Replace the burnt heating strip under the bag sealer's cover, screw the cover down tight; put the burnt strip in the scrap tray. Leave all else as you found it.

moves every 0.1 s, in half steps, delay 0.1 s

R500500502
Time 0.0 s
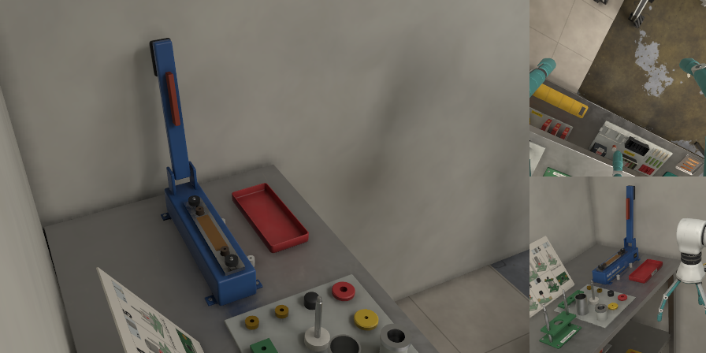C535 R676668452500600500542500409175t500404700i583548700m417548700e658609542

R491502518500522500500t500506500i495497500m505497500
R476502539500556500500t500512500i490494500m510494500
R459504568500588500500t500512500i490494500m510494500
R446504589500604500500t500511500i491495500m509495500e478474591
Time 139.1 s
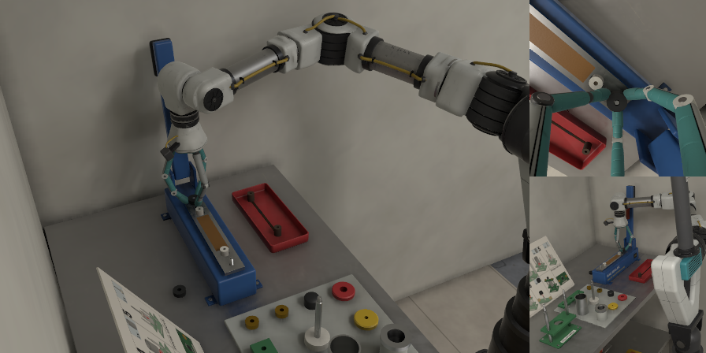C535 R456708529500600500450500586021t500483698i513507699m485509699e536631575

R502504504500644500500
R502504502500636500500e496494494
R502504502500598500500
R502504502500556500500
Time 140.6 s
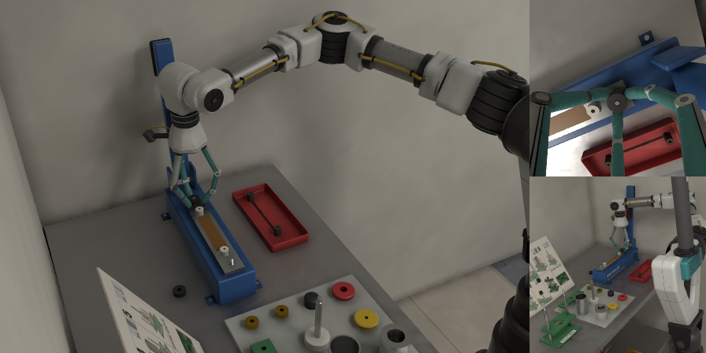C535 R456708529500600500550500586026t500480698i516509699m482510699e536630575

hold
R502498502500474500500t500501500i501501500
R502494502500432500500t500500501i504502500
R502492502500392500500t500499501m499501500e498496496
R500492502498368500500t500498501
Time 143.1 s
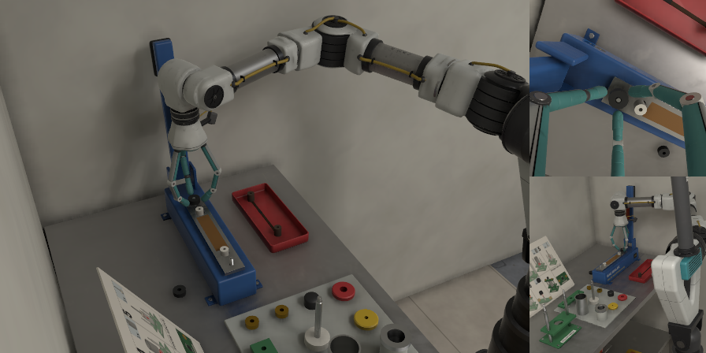C535 R456707529500600500548500413034t500477699i520512699m480512699e537633575

hold
hold
R502500502
hold
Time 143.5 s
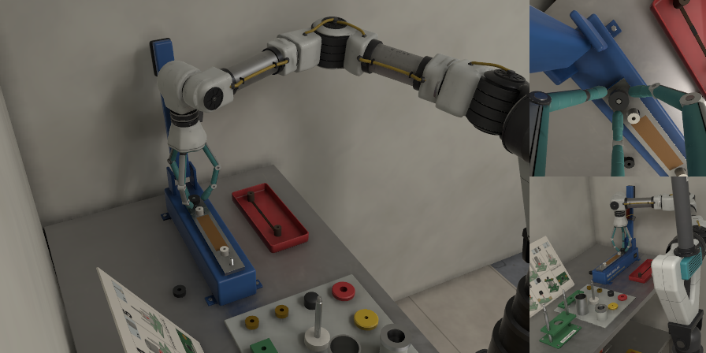C535 R456707529500600500574500433034t500477699i520512699m480512699e536634575

Rt500502500i498499500m502499500
Rt500505500i496497500m504498500
hold
Rt500505500i496498500m504498500
Rt500505500i500501500m504498500
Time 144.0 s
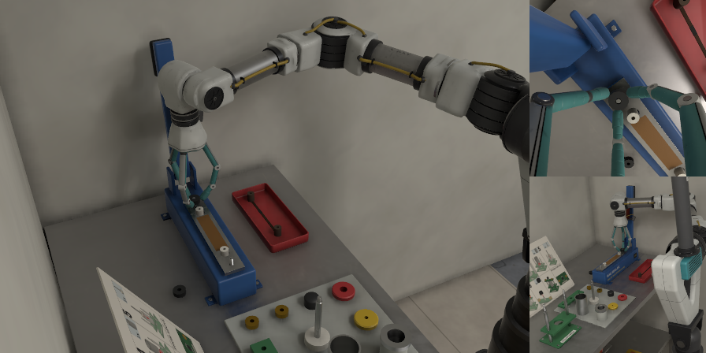C535 R456707529500600500574500433026t500481699i517510700m483510699e536634575

Rt500500501m504497500
Rt500506498i491494497m508495497
Rt500512496i482489494m515491494
R502502504500508500500t500512495i484491494
R502502504500546500500t500513495i483491494m516490493
R502502502500588500500i483492494e498494496
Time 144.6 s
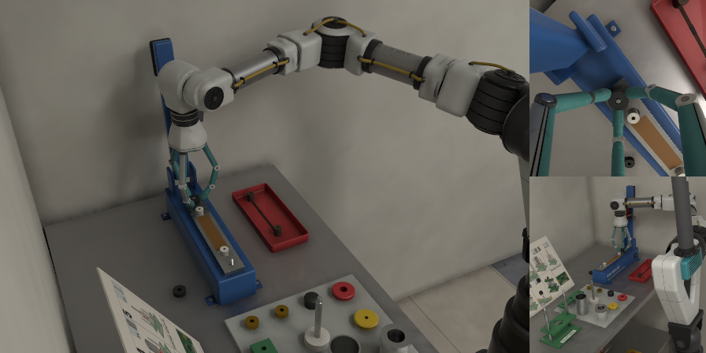C535 R456707529500600500573500431022t500484699i516509699m485509699e536634575

R502502502500622500500m516489493
R500502502500636500500
R500502502500642500500e494494492
R500502502500644500500
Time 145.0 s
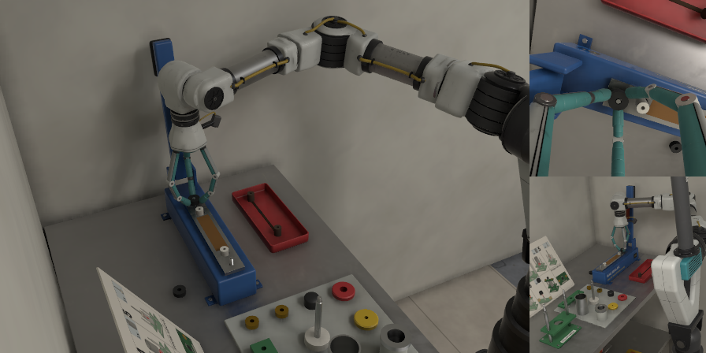C535 R456707529500600500515500401021t500484699i516509699m486509699e536633575

R500500502500644500500
R500502502500644500500i481492493m516488493e496494494
R500502502500644500500t500515495i479491492m519487492
R500502502500644502500t500517494i476490491m521486491
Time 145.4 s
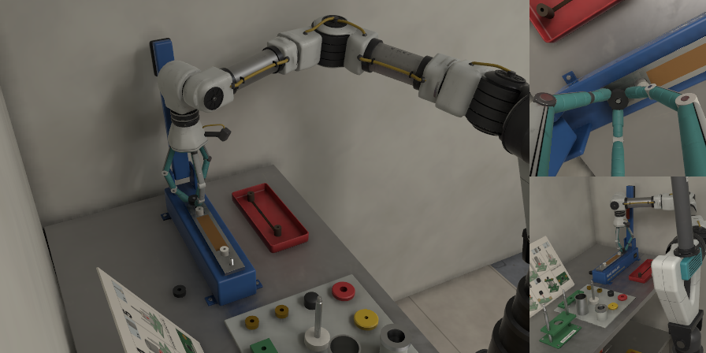C535 R456707529500600500438500421021t500484699i516508699m486508699e536633575

R500502502500644500500t500519493i475490490m522485490e496494494
R500502504500644500500
R498502504500644500500i476490491
R498502504500644500500e500492496
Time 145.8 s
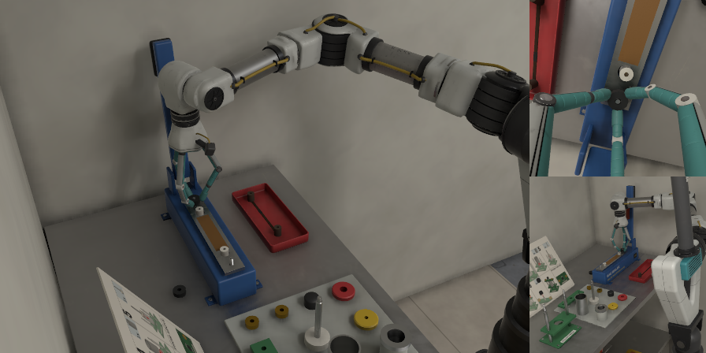C535 R456707529500600500400500491021t500484699i515508699m485508699e536632575

R500502504500646500500
R500502504500646500500
R500502504500644500500
R500502504500644500500e498492496
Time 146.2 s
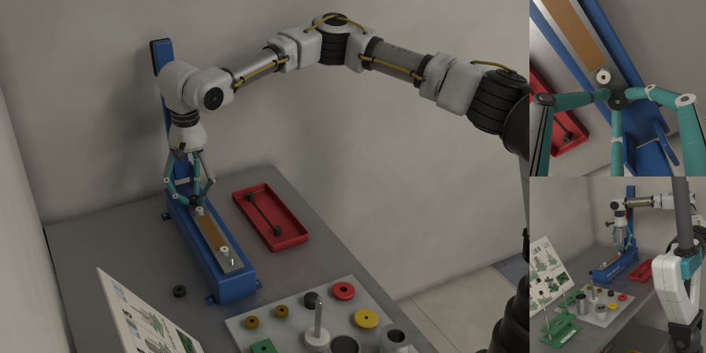C535 R456708529500600500426500567021t500484699i515508699m485508699e536631575

R500502504500644500500
R500502504500644500500
R500502504500644500500t500515495i481492493m520488492
R500502504500638500500t500512496i485494495m516490493e498494496
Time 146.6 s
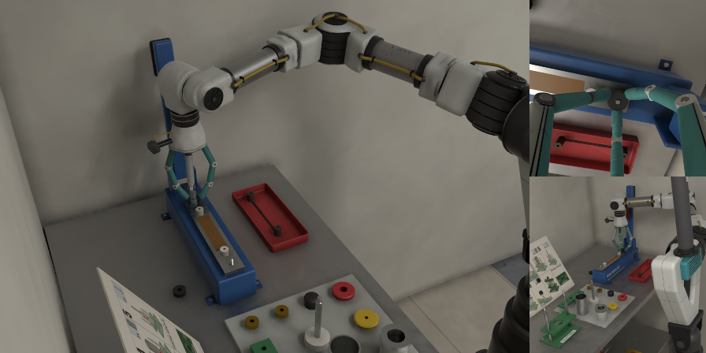C535 R456708529500600500498500600021t500484698i514509699m484508699e536631575

R502502504500600500500m517489493
hold
hold
R502502504500506500500
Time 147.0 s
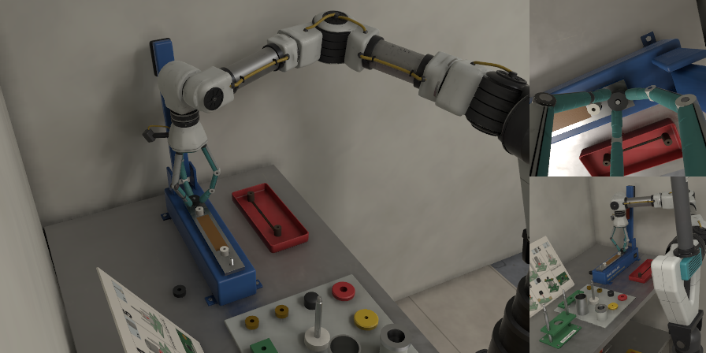C535 R456708529500600500549500587021t500484699i514509699m484508699e537630575

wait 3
Rt500506498i493496498m509495497
Rt500501500i500500501m500500501
Rt500499500i501501500m499501500
Rt500499500i501501500m499501500
Rt500498499i501501499m498501499
Rt500498500i502502500m498501500
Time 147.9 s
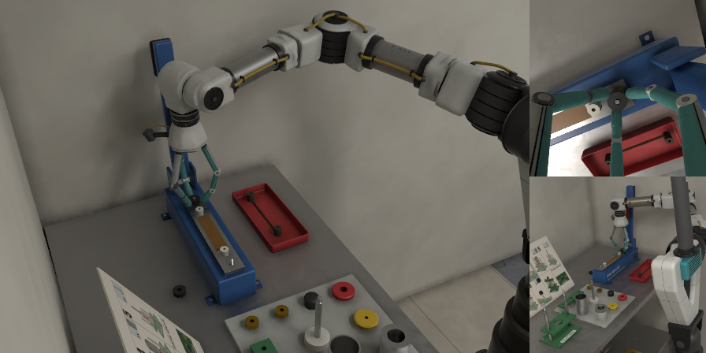C535 R456708529500600500550500587026t500481699i516510699m482509699e537630575

Rt500498500m498501500
Ri502501500m499501500
R500500502500476500500t500498500i502500500m499502500
R500498502500432500500i502500500
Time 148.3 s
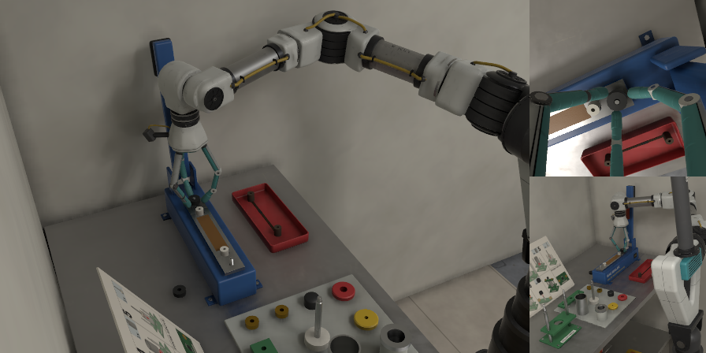C535 R456708529500600500550500587031t500479699i518512699m480510699e537630575

R500496502500392500500e496498494
R502496502500368500500
R502496502500360502500
R502498502498356500500t500499500e496504496
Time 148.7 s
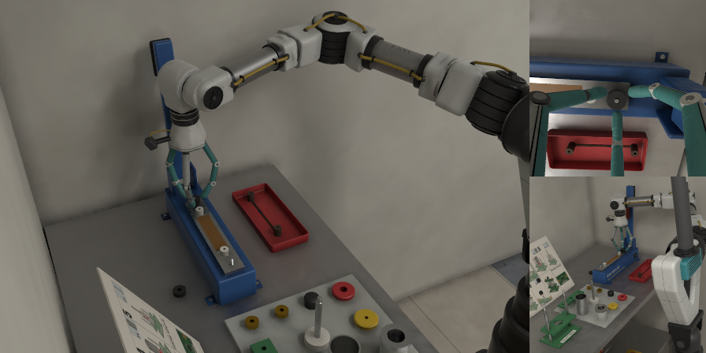C535 R456707529500600500493500600033t500477699i520512699m480511699e537630575

R500502502498356500500
R500502502500356500500e498500496
R500502502500356500500
R502502502500356500500
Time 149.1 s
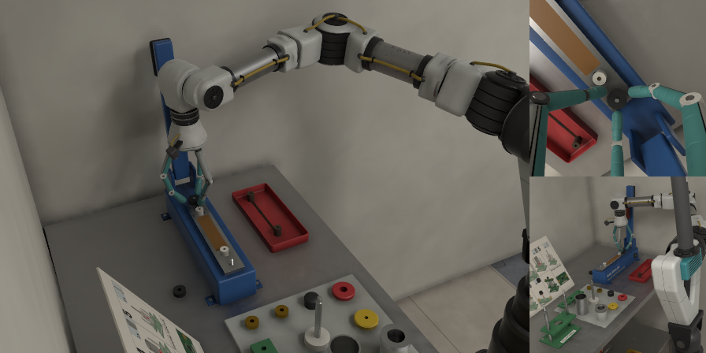C535 R456707529500600500423500563034t500477699i520512699m480511699e537631575

R502502502500356500500e494502494
R502502502500356500500
R500500502500356500500
R502500504500356500500e498498496
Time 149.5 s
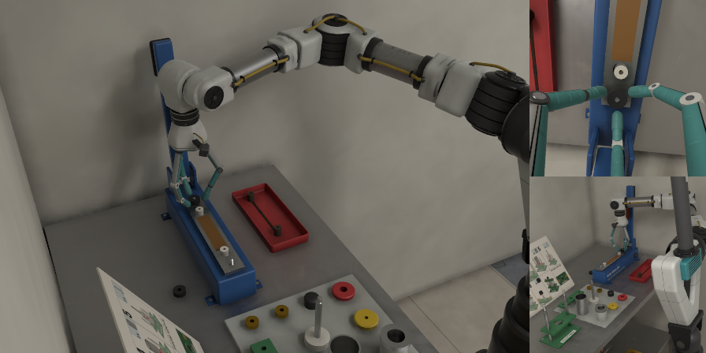C535 R456707529500600500401500487034t500476699i520512699m480511699e537632575

R502502504500356500500
R502502502498356500500
R502504502500356500500
R500504502500356500500e494504494
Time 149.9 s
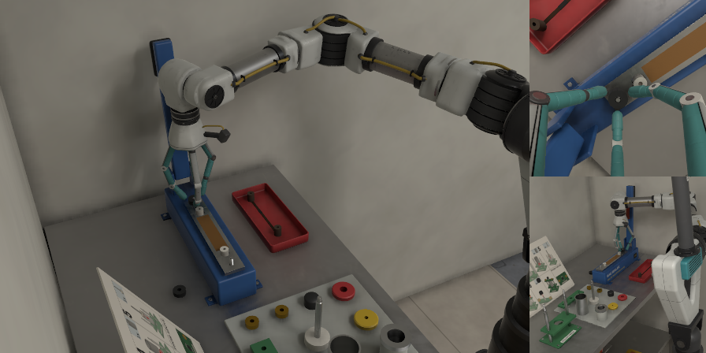C535 R456707529500600500442500419034t500476699i520512699m480511699e537632575

R500502502500356500500
R500500502500356500500e496498494
R500502502500356500500
R500506504500356500500
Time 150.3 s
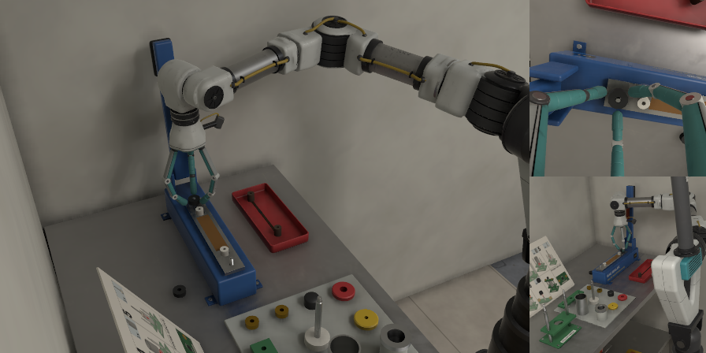C535 R456707529500600500520500402034t500476699i520512699m480511699e536633575

R502506504500380500500e496504496
R502506504500424500500
hold
hold
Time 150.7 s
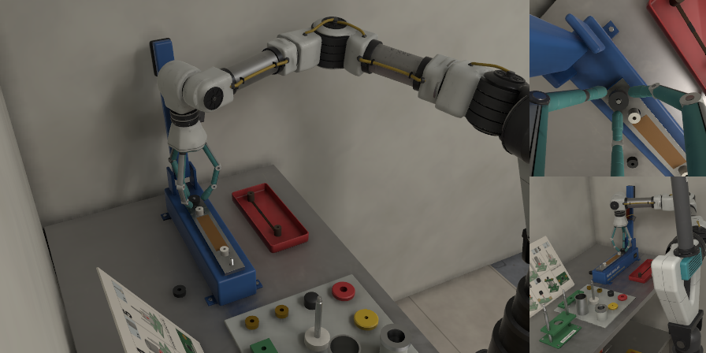C535 R456707529500600500573500431034t500476699i520512699m480511699e536634575

hold
hold
Rt500501500i498499500m502499500
Rt500503500i496498500m504498500
hold
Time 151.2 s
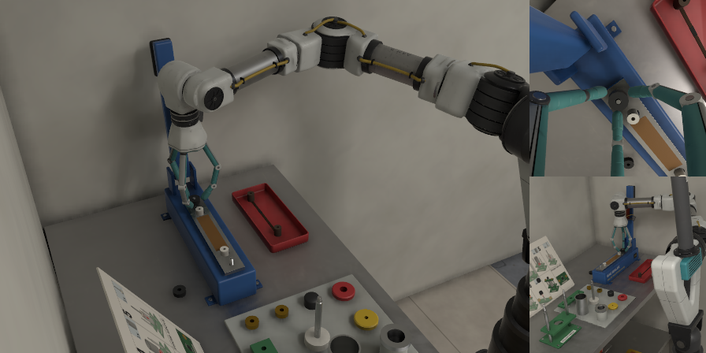C535 R456707529500600500574500433032t500477699i519511699m481511699e536634575

Rt500503500i497498500m504498500
Rt500503501i501500500m500501500
Rt500503501i501500500m500501500
Rt500504501
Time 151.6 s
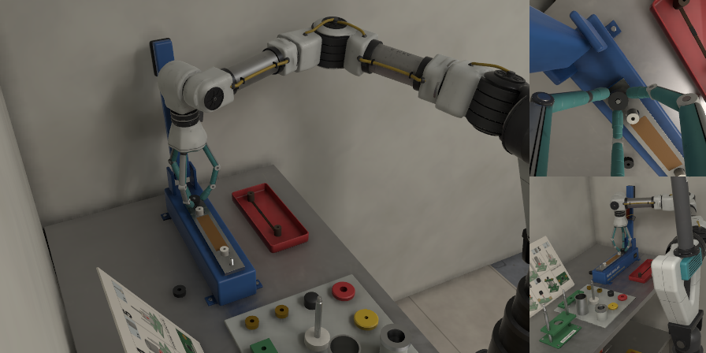C535 R456707529500600500574500433027t500481699i517510699m482510700e536634575

Rt500505500
Rt500501500i499500500m501499500
Rt500508497i490495497m510494497
Rt500515494i482489493m519489493
Rt500520492i476486490m524486490
R502502502498508500500m523486490
R502502502498546500500
R502500500500590500500t500518493m522485490e500492496
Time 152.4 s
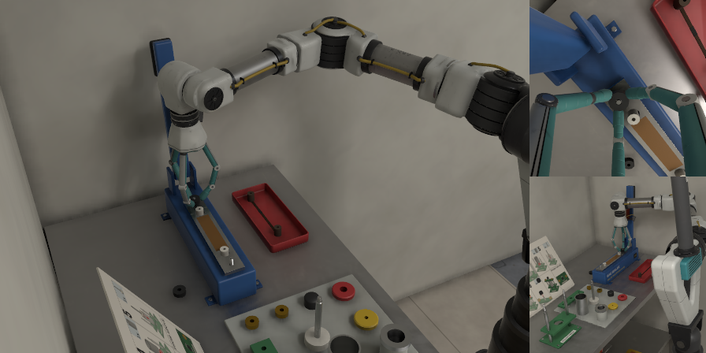C535 R456708529500600500574500433021t500485699i515509699m485510699e536634575

R502500502500622500500
R500500500500636500500
R500502502500642500500
R500502502500644500500e496494494
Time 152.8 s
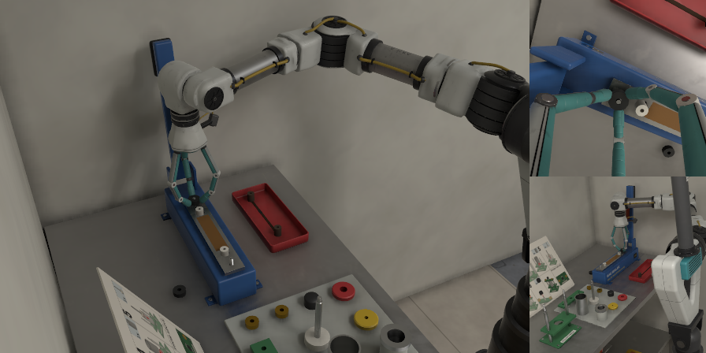C535 R456708529500600500525500403021t500485699i516509699m485510699e537633575

R500502502500644500500m520484491
R500500502500644500500
R500500502500644500500e496494494
R500502502500644500500
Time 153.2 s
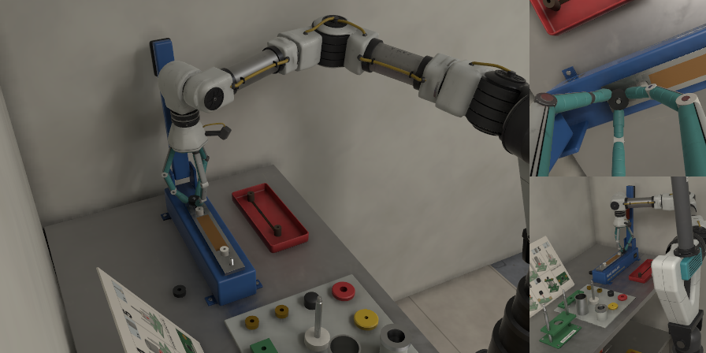C535 R456708529500600500446500416021t500484699i516508699m486510698e536633575

R500502502500644500500
R500502502500644500500e496492494
R498502502500644500500m519484492
R498500502500644500500
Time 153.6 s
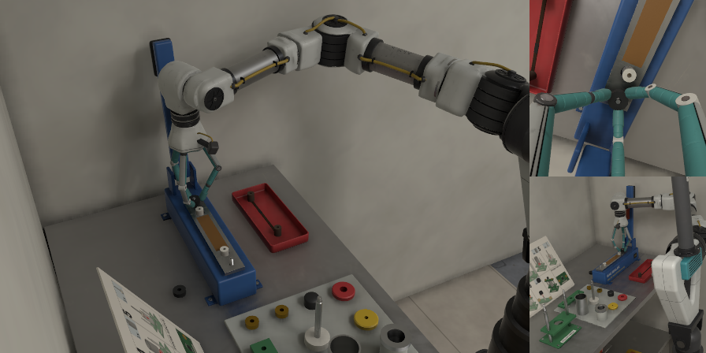C535 R456708529500600500402500481021t500484699i516508699m486509698e536632575

R500502504500644500500
R500502504500644500500i479487491m520485491e498494496
R500502504500644500500
R500502504500646500500
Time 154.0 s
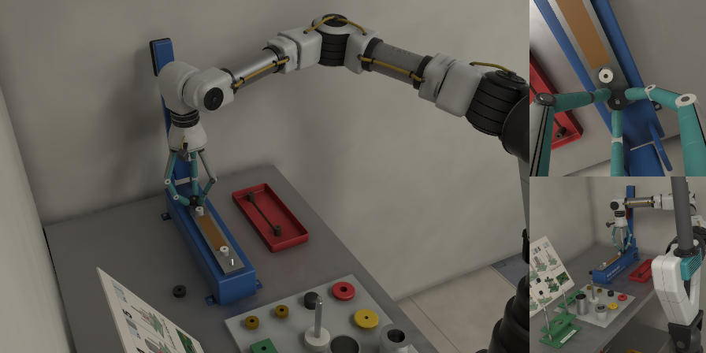C535 R456708529500600500419501559021t500484699i515509699m484508699e536632575

R500502504500646500500e498494496
R500502504500644500500
R500502504500644500500
R500502504500636500500t500519494i480486491e496492494
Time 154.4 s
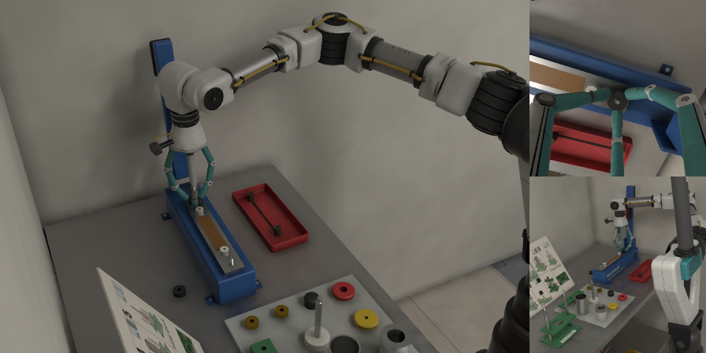C535 R456708529500600499488501599021t500484699i515508699m484508699e537631575

R502502504500600500500
hold
hold
hold
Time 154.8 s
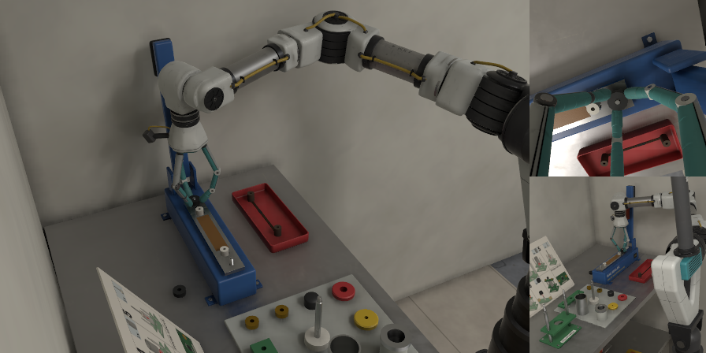C535 R456708529500600500548500588021t500484699i515507698m484508699e537630575

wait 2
Rt500510497i489494496m511492496
Rt500501500i500500501m500500501
Rt500499500i501500500m499500500
Rt500499500i501500500m499501500
Rt500498499i502501499m499501499
R500502502t500498500m498501500
Rt500497500i503501500m498501500
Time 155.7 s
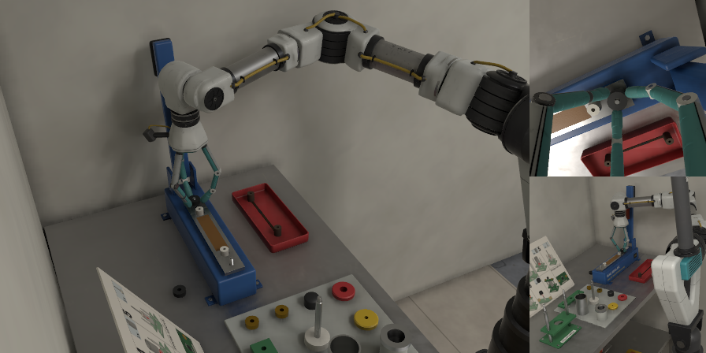C535 R456708529500600500550500587026t500481699i517508699m482509699e537630575

Rt500497500i501501500
R502500502500476500500i501501501m499501500
R502498502500432500500t500499500i501502501
R502496502500392500500
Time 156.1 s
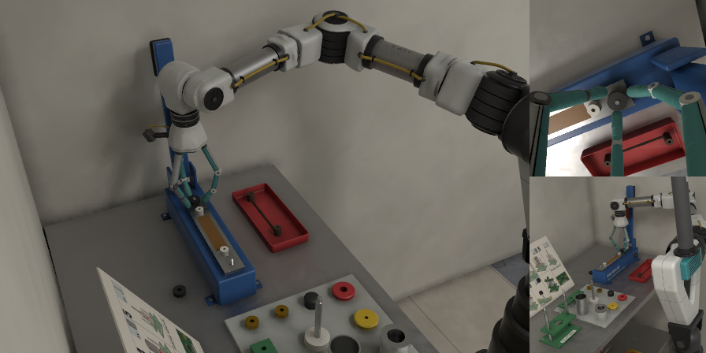C535 R456708529500600500547500588032t500477699i519510699m480510699e537630575

R500496502500368500500m500501500e496498494
R500496502500360500500
R500498502500358500500
R500500504500356500500
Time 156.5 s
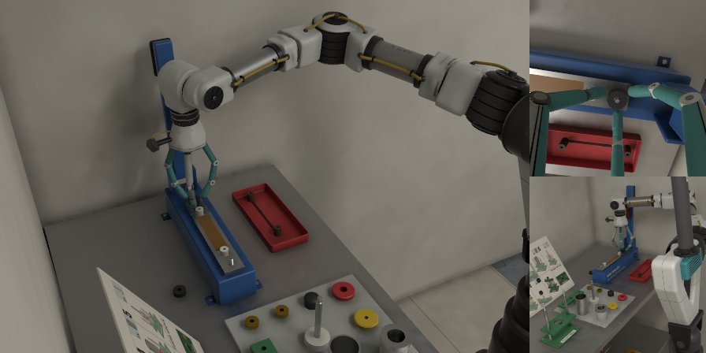C535 R456707529500600500483500599033t500477699i520511700m480511699e537631575

R502502504498356500500e498504498
R502502504498356500500
R502502502498356500500e500498498
R502502502500356500500
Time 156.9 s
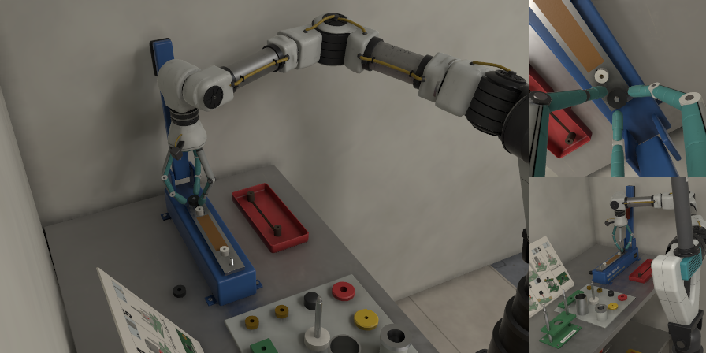C535 R456707529500600500417500555033t500477699i520511700m480512699e537632575

R500502502500356500500
R500502502500356500500e496500494
R500500502500356500500
R502500502500356500500
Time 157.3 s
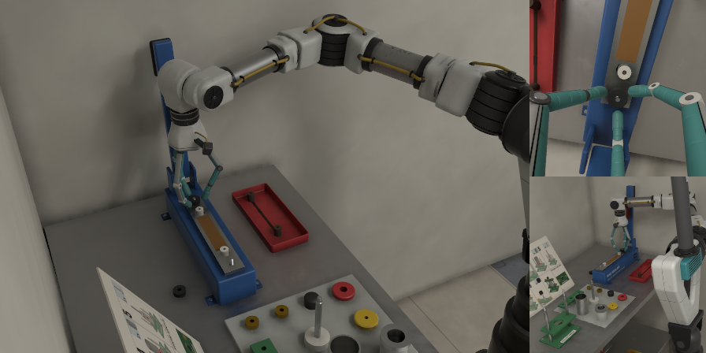C535 R456707529500600500403500477033t500477699i520511700m480512699e536632575

R502500502500356500500
R502502502498356500500e500500498
R500504502498356500500
R500502502498356502500
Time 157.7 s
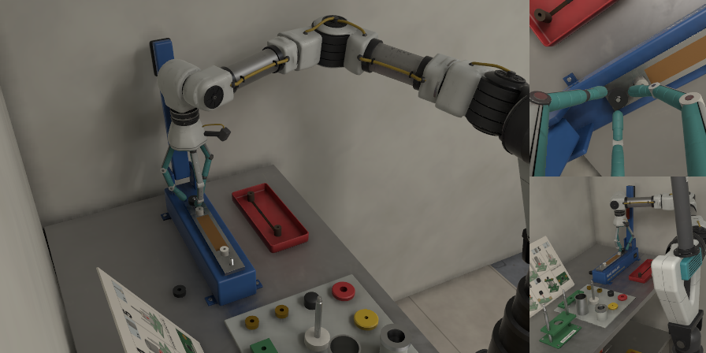C535 R456707529500600500451500413033t500477699i520511700m480512699e536633575

R502502502500356502500
R502504504500356502500e498500498
R502508504500356500500
R500508502500382500500
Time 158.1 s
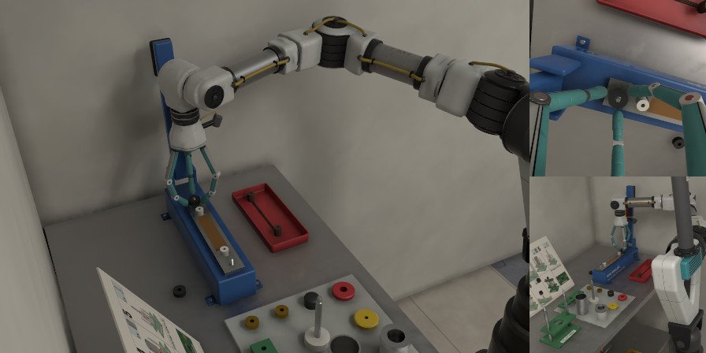C535 R456707529500600500530500405033t500477699i520511700m480512699e537633576

R500508502500424500500
hold
hold
hold
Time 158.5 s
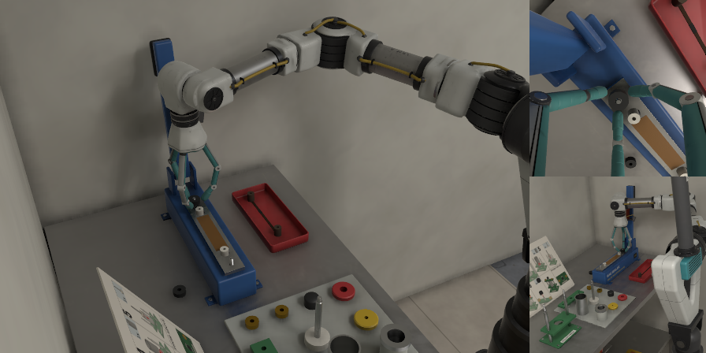C535 R456708529500600500574500432033t500477699i520511700m480512699e536634575

hold
Rt500502500i497499500m502499500
Rt500504500i495498500m504498500
Rt500504500
Rt500504500i496497500m504498500
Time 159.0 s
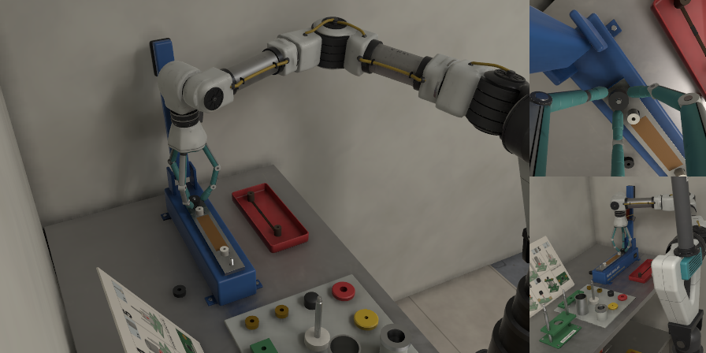C535 R456708529500600500574500433029t500479699i518510700m482511699e536634575

Rt500504500i500499500m500499500
Rt500504501m499500500
Rt500503499i494497498m505497498
Rt500509496i484491494m515492495
Rt500516493i475486490m523487491
Rt500518493i474485489m524487490
R502500502500508500500t500517494
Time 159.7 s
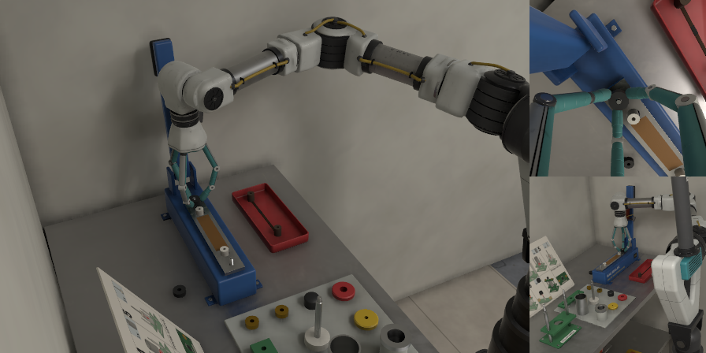C535 R456708529500600500574500433021t500484698i515509699m485508699e536634575

R502500502500546500500
R502500502500588500500i475485489e498494496
R502500502500622500500m523489491
R502500502500638500500
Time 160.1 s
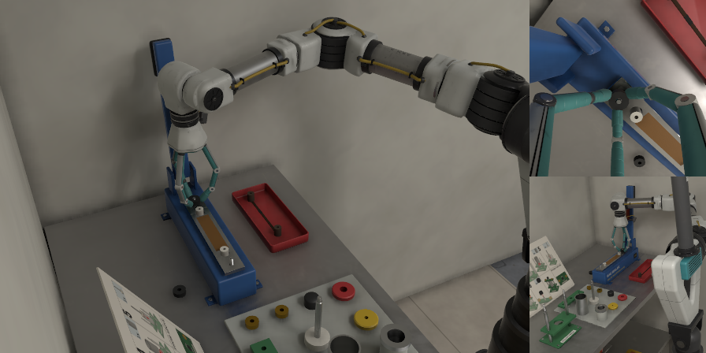C535 R456708529500600500559500419021t500485698i515509699m485508699e536634575

R502502502500642500500e496492494
R502502502500644500500
R502500502500644500500
R502502502500644500500
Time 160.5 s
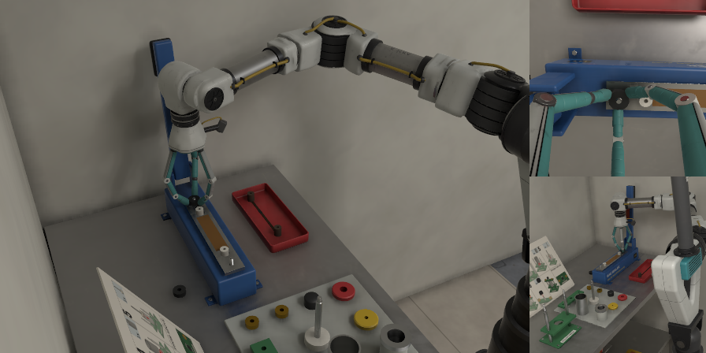C535 R456708529500600500484500401021t500484698i516508699m486508699e537633575

R500500502500644500500e496496494
R500500500500644500500
R500500500500644500500
R500502500500644500500i473488489m521488491e498490494
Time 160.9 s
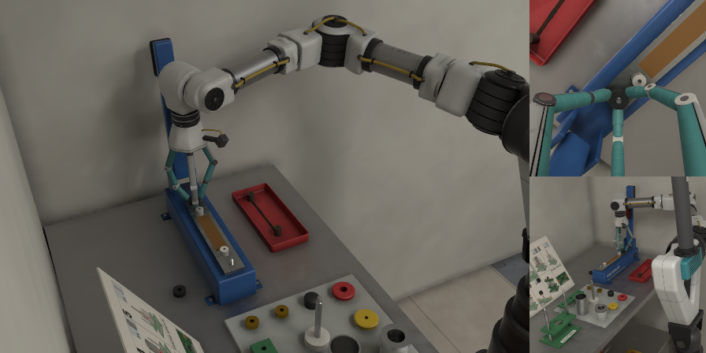C535 R456708529500600500417500444021t500484698i516507699m486508699e537633575

R500502502500644500500
R500502502500644500500
R498502502500644500500
R498502502500644500500e494494492
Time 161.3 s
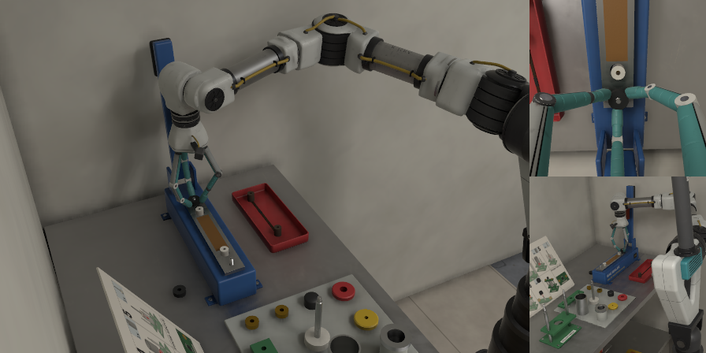C535 R456708529500600500402500522021t500484698i516508699m486508699e537632575

R498502502500644500500
R498502504500644502500
R498500504500646502500e500494498
R498502504500646502500i475486489m523490491
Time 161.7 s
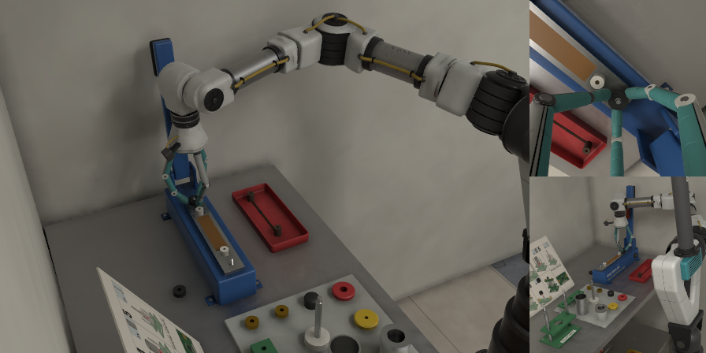C535 R456708529501600500449500586021t500484698i515508699m485507699e536631575

R498502504500644500500
R498502504500636500500e494494492
R498502506500598500500
R500502506500556500500
